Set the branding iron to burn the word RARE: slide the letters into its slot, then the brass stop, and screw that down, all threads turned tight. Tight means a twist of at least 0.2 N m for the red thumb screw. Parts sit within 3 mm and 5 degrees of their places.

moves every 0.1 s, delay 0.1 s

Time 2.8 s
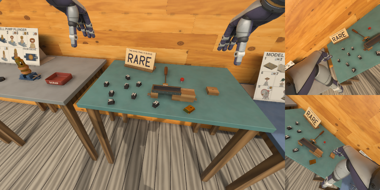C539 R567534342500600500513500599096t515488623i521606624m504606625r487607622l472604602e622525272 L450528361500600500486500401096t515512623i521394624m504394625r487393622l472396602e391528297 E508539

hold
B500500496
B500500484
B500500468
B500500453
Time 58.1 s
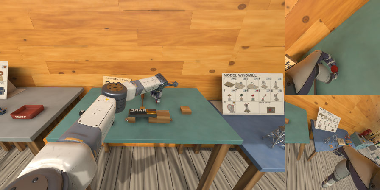C528 R620538284500600500567500575096t515488623i521606624m504606625r487607622l472604602e627530196 L528614439500600500503500400019t515470624i524436625m506437625r490460564l479461557e473559352 E542528

L500498500i499510497m500509496r500500497l501499497
L500492498500496500500m499509497
L499484494500491500500i498509498r500500497
L498479487500480500500t501483495r500499497l500500498
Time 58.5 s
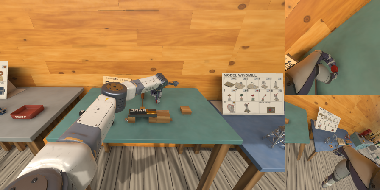C528 R620538284500600500567500575096t515488623i521606624m504606625r487607622l472604602e627530196 L528612438500600500507500400018t515470624i524437625m506438625r490460561l479460554e473558352 E542528

L495477482500470500500
L495478476500464500500
L494480473500462500500r500499498l500499499
L493482471500461501500e517486494
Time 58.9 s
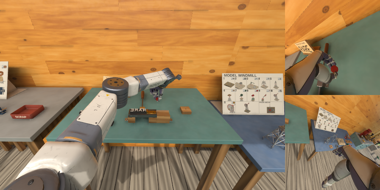C528 R620538284500600500567500575096t515488623i521606624m504606625r487607622l472604602e627530196 L526603430500600501547500412018t515470624i524436625m506438625r490459559l479460553e475553351 E542528

L492483469499461501500e518489494
L492483468499461501500t502483495r500499499l500499499e518492494
L492486468499462500500
L493489470500464500500
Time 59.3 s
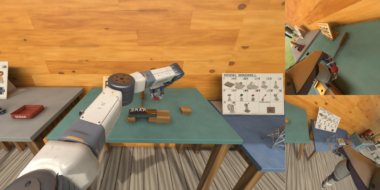C528 R620538284500600500567500575096t515488623i521606624m504606625r487607622l472604602e627530196 L523596418500600501586500450018t515470624i524436625m506438625r490458557l478459551e481549350 E542528

L493492472499467501500r499499499e511494495
L494494473499468501500e512482492
L494494473499467500500e513472490
L493496473500465500500e513471489
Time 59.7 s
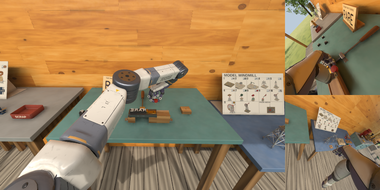C528 R620538284500600500567500575096t515488623i521606624m504606625r487607622l472604602e627530196 L520593406499600501600501495018t515470624i524436625m506438625r490457556l478458551e486545348 E542528

L493498475500464500500e513477489
L494502478500465499500e511484492
L495505483500469499500e504494497
L496508488500476499500e497500501
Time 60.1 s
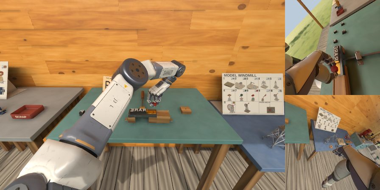C528 R620538284500600500567500575096t515488623i521606624m504606625r487607622l472604602e627530196 L517593396499600502590500543018t515470624i524436625m506438625r490457556l478458551e490535344 E542528

L497510493499484499500
L499509496499491499500
hold
hold
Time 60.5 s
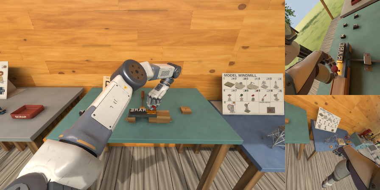C528 R620538284500600500567500575096t515488623i521606624m504606625r487607622l472604602e627530196 L517596393500600501579499561018t515470624i524436625m506438625r490457556l478458551e489536345 E542528

hold
hold
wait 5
L500500501500503500500
L500500503500509501500
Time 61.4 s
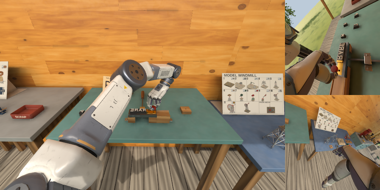C528 R620538284500600500567500575096t515488623i521606624m504606625r487607622l472604602e627530196 L517596393500600501579499561018t515470624i524436625m506438625r490457556l478458551e489536345 E542528

L501500503499515501500e497500500
L500501501499519501500
L500503500500519500500e487495502
L500504500500519500500
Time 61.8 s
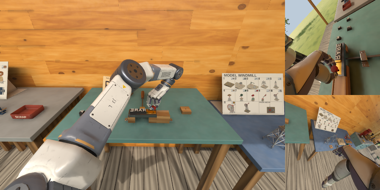C528 R620538284500600500567500575096t515488623i521606624m504606625r487607622l472604602e627530196 L517597394499600500589501545018t515470624i524436625m506438625r490457556l478458551e488536345 E542528

L500505500500515500500
L500505500500508500500
L500505500
L500506500
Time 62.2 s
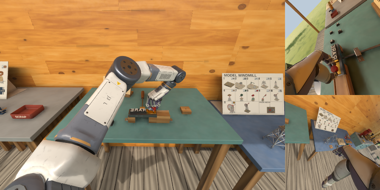C528 R620538284500600500567500575096t515488623i521606624m504606625r487607622l472604602e627530196 L517598394499600500597501525018t515470624i524436625m506438625r490457556l478458551e484534345 E542528

L500506500t501484495i499510497
L500506500e497506502
L500505500e496507503
L500505500e497507503
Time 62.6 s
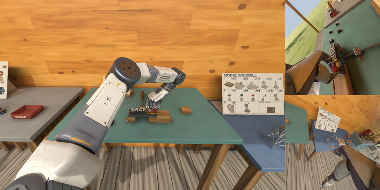C528 R620538284500600500567500575096t515488623i521606624m504606625r487607622l472604602e627530196 L517601394499600500597501525018t515470624i524437625m506438625r490457556l478458551e484535346 E542528

L500504500e499503501
hold
L500500500
hold
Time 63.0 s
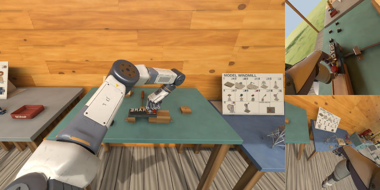C528 R620538284500600500567500575096t515488623i521606624m504606625r487607622l472604602e627530196 L517602394499600500597501526018t514471624i524438625m505438625r490457556l478458551e483537347 E542528

hold
hold
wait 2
L500500501500506499500t502482495i498509497
L501500502500514499500t502481494i498510496m500509496
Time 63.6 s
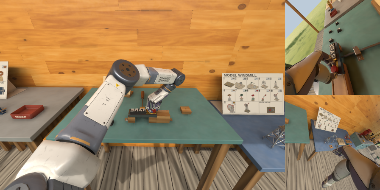C528 R620538284500600500567500575096t515488623i521606624m504606625r487607622l472604602e627530196 L517602394499600500597501526018t514471624i524438625m505438625r490457556l478458551e483537347 E542528

L501500502500525499500
L500501502500536500500
L500500502500547500500e464491503
L500500502500553500500e453499505
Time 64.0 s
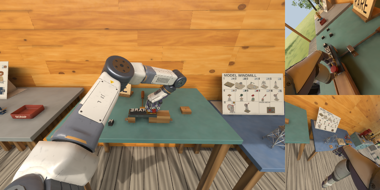C528 R620538284500600500567500575096t515488623i521606624m504606625r487607622l472604602e627530196 L517602394500600500600500492017t514470624i524438625m505438625r490457556l478458551e478533347 E542528

L500500502500556499500e446507505
L500500501500558499500e441516504
L500500502501558499500
L500500502501558499500t504480494
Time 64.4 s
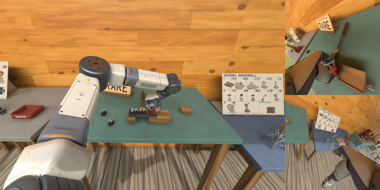C528 R620538284500600500567500575096t515488623i521606624m504606625r487607622l472604602e627530196 L517602394500600499557500417017t514471624i524438625m505439625r490457556l478458551e451537348 E542528

L500500501501557500500
L500500501500556500500e452515489
L501500501500554499500
L501500501500551499500
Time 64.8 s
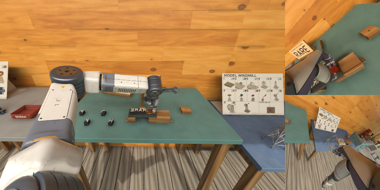C528 R620538284500600500567500575096t515488623i521606624m504606625r487607622l472604602e627530196 L517602394499600500489500401017t515471624i524438624m505439625r490457556l478458551e435541345 E542528

L500499501500547499500
L500499501500543500500e488508496
L500499500500542500500
L500499500500542499500t500479494
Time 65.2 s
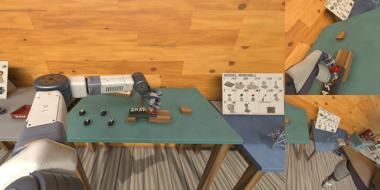C528 R620538284500600500567500575096t515488623i521606624m504606625r487607622l472604602e627530196 L517602394500600500429499430017t516471624i524438625m505439625r490457556l478458551e425547342 E542528

L500499500500541499500e507517506
L500499500501542500500
L500500500500545500500
L500500500500548500500
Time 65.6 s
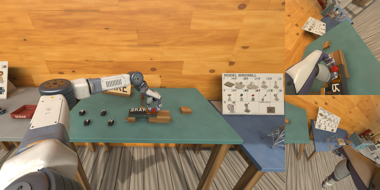C528 R620538284500600500567500575096t515488623i521606624m504606625r487607622l472604602e627530196 L517602394500600500402500481017t517470625i524437625m505439625r490457556l478458551e427552344 E542528

L500500500500552500500t499481493
L500499500500556500500
L500499500500558501500
L500499500500558501500e574498508
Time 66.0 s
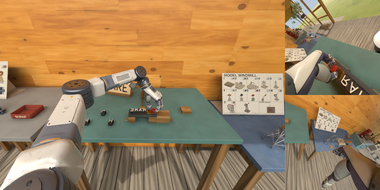C528 R620538284500600500567500575096t515488623i521606624m504606625r487607622l472604602e627530196 L517602395501600500414500551017t516470624i525436625m505438625r490457556l478458551e444554350 E542528

L500499500500548501500t498482494i497512496m501510496
L499499500500533501500
L499499500500518501500
L499499500500508502500
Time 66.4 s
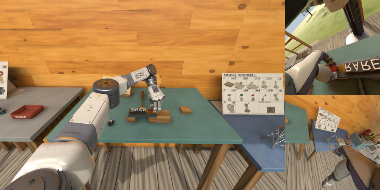C528 R620538284500600500567500575096t515488623i521606624m504606625r487607622l472604602e626530196 L517602395502600500464501593018t516469624i524436625m506438625r490457556l478458551e468555352 E542528

hold
hold
L500500500500500500500
hold
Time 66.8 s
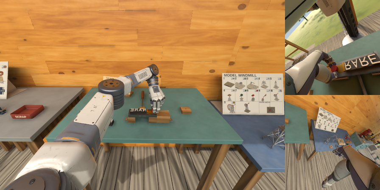C528 R620538284500600500567500575096t515488623i521606624m504606625r487607622l472604602e627530196 L517602395501600500471501596018t516470624i524436625m507438626r490457556l478458551e471555352 E542528

hold
hold
L501500500500500500500
hold
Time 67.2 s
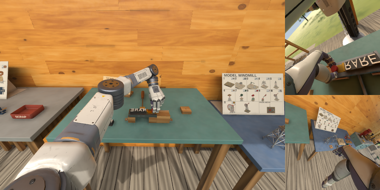C528 R620538284500600500567500575096t515488623i521606624m504606625r487607622l472604602e627530196 L517602395502600500470501596018t516470624i524436625m507438625r490457556l478458551e471555352 E542528

hold
hold
L500499500500497502500t499485495i498510497m499508496
L499499500501492503500t499493498i499504499m500504498
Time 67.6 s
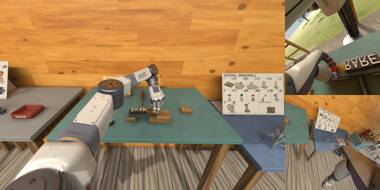C528 R620538284500600500567500575096t515488623i521606624m504606625r487607622l472604602e627530196 L517602395503600499470501595018t516470624i524436625m507438625r490457556l478458551e470555352 E542528

L499498500501479502500t500501500i500499500m500499500
L499498500500466501500t501503500i500497500m500497500
L499498501500454500500t501504500i500495500m500496500e442498497
L499498500500445500500m500497500
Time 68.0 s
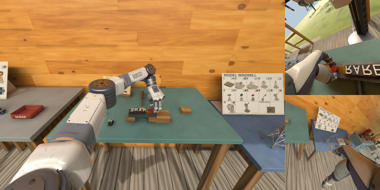C528 R620538284500600500567500575096t515488623i521606624m504606625r487607622l472604602e626530196 L517602394500600500445500584022t515472624i524435625m507436626r490457556l478458551e460555352 E542528

L498498499500442500500m500496500r500500501
L499499499500443499500i500501500r500502504l500500503e441498483
L500500499500447499500i500501500r500501503l500501503
L500500499500452499500r500502507l501502506
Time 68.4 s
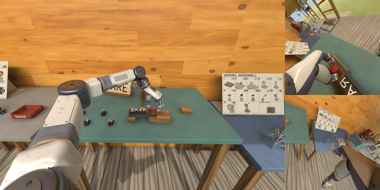C528 R620538284500600500567500575096t515488623i521606624m504606625r487607622l472604602e627530196 L517601395499600500402499520028t515475624i524431625m507431625r490458557l478458552e435554347 E542528

L500501500500455500500i500499500l501501503
L500500500500456499500l500500503e485493492
L501500500501457499500r500500502l500500502
L501499500501456500500r500500502
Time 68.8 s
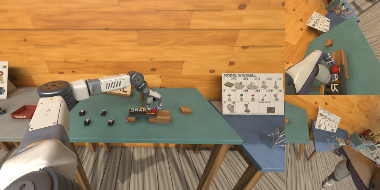C528 R620538284500600500567500575096t515488623i521606624m504606625r487607622l472604602e627530196 L517601394500600500410500455029t515475624i524431625m507431625r490460564l478460557e424552343 E542528

L501500500500456500500
L501500500500454500500l501500501
L500501500500449500500
L500500501500444500500l500501501
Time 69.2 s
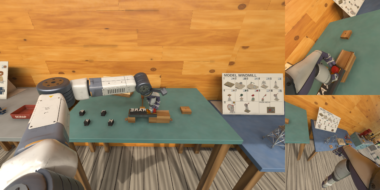C528 R620538284500600500567500575096t515488623i521606624m504606625r487607622l472604602e627530196 L517601394500600500462500407029t515475624i524431625m507431625r490460566l479460559e430549345 E542528

L501499501500442500500l500501501
L501500500500442501500e553490513
L501501500499441501500e556490510
L500501500499441501500
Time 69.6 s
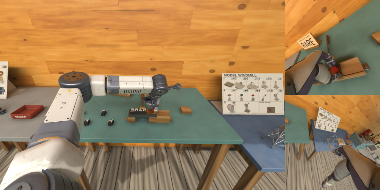C528 R620538284500600500567500575096t515488623i521606624m504606625r487607622l472604602e627530196 L517601394501600500542500409029t515475624i524431625m507431625r490460566l478461560e449545350 E542528

L500501499499442501500e554490502
L500502499499442501500e555486498
L501500500500441501500e551491495
L501501499500445500500e544500496
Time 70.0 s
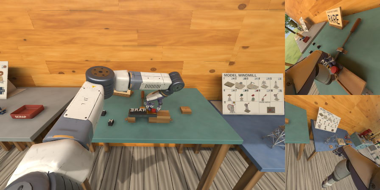C528 R620538284500600500567500575096t515488623i521606624m504606625r487607622l472604602e627530196 L517601394500600500592500461029t515475624i524431625m507431625r490460566l478461560e466542350 E542528

L500502499500459500500
L500501501500474500500e519502497
L500500500499487500500
L500499500
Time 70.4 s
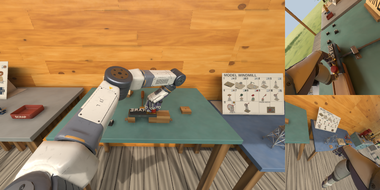C528 R620538284500600500567500575096t515488623i521606624m504606625r487607622l472604602e627530196 L517602394500600500597500523029t515475624i524431625m507431625r490460566l478461560e480542349 E542528

hold
hold
hold
Lt500499500m500502500
L500500500501502500500t500495500i500504500m500505500
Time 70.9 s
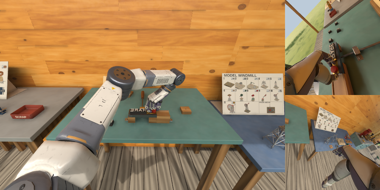C528 R620539284500600500567500575096t515488623i521606624m504606625r487607622l472604602e627530196 L517602394500600500597500525029t515475624i524431625m507431625r490460566l478461560e480543349 E542528

L500500499501503500500m500505500
L500500499500507500500i500504500m500505500
L500501500500513500500t499501500i500504500m500501500
L500501500500525500500i500504500
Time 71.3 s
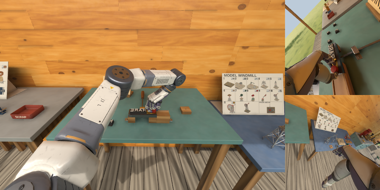C528 R620539284500600500567500575096t515488623i521606624m504606625r487607622l472604602e627530196 L517602394500600500599500517022t516472625i524435625m507435626r490460566l478461560e479542349 E542528

L500500500500536500500t500496499i500501500m499503499e478487500
L500500500500546500500t501489497i499503498m499507497r500500498l501499498
L500500500500553500500t501482495i498506497m499510496r500500497e462484498
L499499500500556500500t501481494i498509497m500510496l501500497
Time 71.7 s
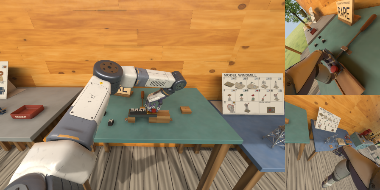C528 R620538284500600500567500575096t515488623i521606624m504606625r487607622l472604602e627530196 L517602394500600500593500463019t516470624i524436625m506436625r490460565l479461559e470537349 E542528

L500499500500557500500i499508498r500500497l501500497e448503499
L499499501500556500500r500500497
L499499501500556500500t499485495i499506498m500508497r500500497l500500498
L500499501500556500500t499486496i499505499m500507498r500500497l500500498
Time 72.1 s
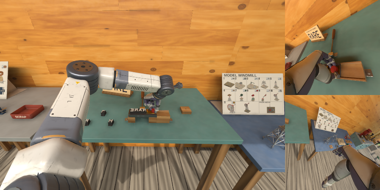C528 R620538284500600500567500575096t515488623i521606624m504606625r487607622l472604602e627530196 L517602394500600500527500404018t516470624i524437625m506437625r490460561l479460555e444538347 E542528

L500499501500556500500t499484495m500507497l500500498e452515489
L499499501500553500500t500482494i499507498m500509496r500499497l500499498
L499500501500550499500t500481494l500499498
L499500501500546499500r500499498
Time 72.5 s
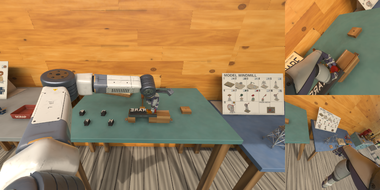C528 R620538284500600500567500575096t515488623i521606624m504606625r487607622l472604602e627530196 L517602394499600500452500412018t516470624i524437625m506437625r490460558l478460553e427545343 E542528

L499499501500543499500t499481494r500499499l500499498e487507495
L500499501499541500500
L500499501499540500500e502512503
L500499501499541500500t499482494r500499499e507518506
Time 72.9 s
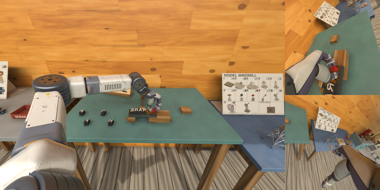C528 R620538284500600500567500575096t515488623i521606624m504606625r487607622l472604602e627530196 L517602394499600501414500448018t516470624i524437625m506437625r490459557l478459551e424547342 E542528

L500499501499543499500
L500499501499547500500
L500499501499550500500
L501499501499554500500
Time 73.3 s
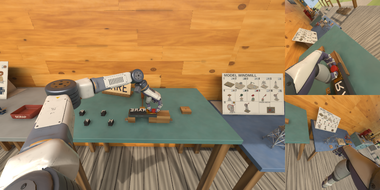C528 R620538284500600500567500575096t515488623i521606624m504606625r487607622l472604602e627530196 L516602394499600502401499510018t516469624i524436625m506436625r490458556l478459551e430553345 E542528

L501499501498556500500
L501499500498557500500
L501499500499555500500t497483495m500511496r499499499e571499508
L501499500499544501500
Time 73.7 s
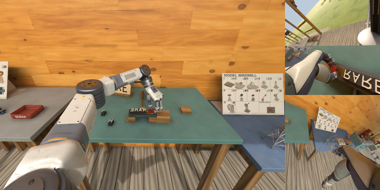C528 R620538284500600500567500575096t515488623i521606624m504606625r487607622l472604602e627530196 L516602394501600501437499578018t516469624i524436625m506436625r490458556l478459551e452555351 E542528

L501499499499530501500
L501499499499515501500
L501499499499506501500
hold
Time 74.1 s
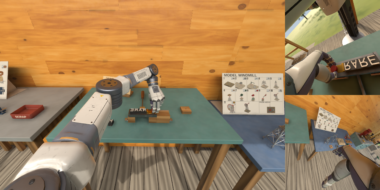C528 R620538284500600500567500575096t515488623i521606624m504606625r487607622l472604602e627529196 L516602394501600501470499595018t515469624i524436625m506436626r490457556l478459551e469554352 E542528

hold
L501499499500497500500t498489496i499505499m500508497
L501499499500492500500t499496499i500502500m500503499
L500499500500479500500t500501500i500499500m500499500
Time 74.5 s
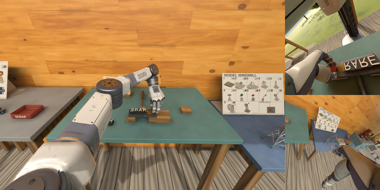C528 R620538284500600500567500575096t515488623i521606624m504606625r487607622l472604602e627530196 L517602394500600501468499595019t514470624i524436625m506436626r490457556l478459551e470555352 E542528

L500498500500465500500t500502500i500497500m500497500e456498501
L500498500500453500500t501503500i500495500m500495500
L499498500500446499500t501503500
L499498500500443499500i500499500e434497485
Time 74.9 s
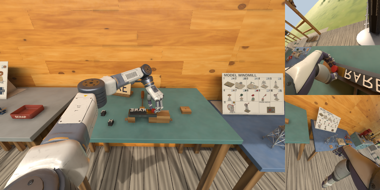C528 R620538284500600500567500575096t515488623i521606624m504606625r487607622l472604602e627530196 L517601394499600501424499565026t514473624i524433625m507432626r490457556l478459551e453554352 E542528

L499499499500442499500t500502500r500501504l500501503
L500499499500447499500r500501503
L500500499500452499500i500499500r500502507l501502506
L501500500500455499500r500501504l501501503e476494488
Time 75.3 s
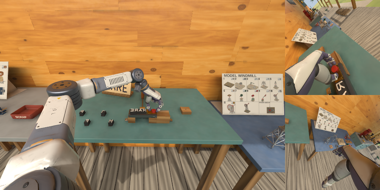C528 R620539284500600500567500575096t515488623i521606624m504606625r487607622l472604602e627530196 L516601394499600500400499493029t515475624i524432625m507431626r490458559l478460553e431554346 E542528

L501501500500456499500
L500500500500457500500r500500502l500500502
L500500500500456500500
L501499500501456500500r500500502
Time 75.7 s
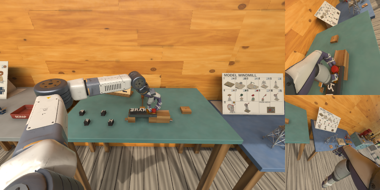C528 R620538284500600500567500575096t515488623i521606624m504606625r487607622l472604602e627530196 L516601394500600500423500436029t515475624i524431625m507431626r490459563l478461557e424551342 E542528

L501500500500454500500r500500502l501500502
L500500501500449500500
L500500501500444500500
L501500500500442500500r500501501
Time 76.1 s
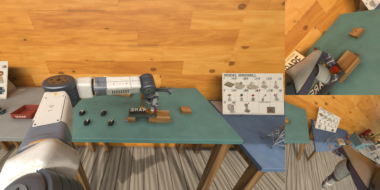C528 R620538284500600500567500575096t515488623i521606624m504606625r487607622l472604602e627529196 L517601394500600500481500402029t515475624i524431625m507431626r490459565l479461559e430548345 E542528

L501501500500441500500e554488513
L501501500500442501500
L500500500500441501500e556494507
L500501499499442501500e555493503
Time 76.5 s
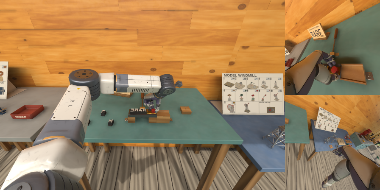C528 R620538284500600500567500575096t515488623i521606624m504606625r487607622l472604602e627530196 L517601394501600501568500427029t515475624i524431625m507431626r490460566l479461559e454544350 E542528

L500502499499442501500e554490499
L501501500499441500500e551492496
L501501500500445500500e544498495
L500501500500459500500e531501496
